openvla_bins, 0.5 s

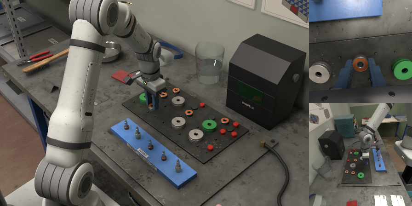R -7 5 1382, 6 79 61, -64 -44 63, 27. Base. Camera 1823, -5 -79 -61

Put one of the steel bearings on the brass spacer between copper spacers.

99 155 61 128 128 128 38 128 128 128
